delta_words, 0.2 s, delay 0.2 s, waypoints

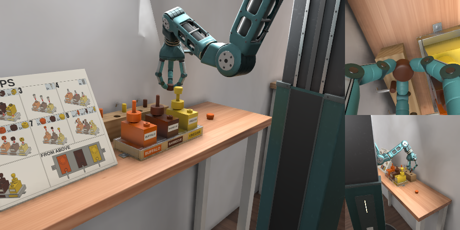R 3 243 1143, -1 100 1, 4 1 -100, 23, tips 0 -19 151, 18 10 151, -17 10 151. Base. Camera 397, 1 30 95, 100 -4 0

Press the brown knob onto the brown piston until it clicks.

R left 36 up 43 near 129 ccw 2 close 15t500522488i472484481m527485482 B500500500
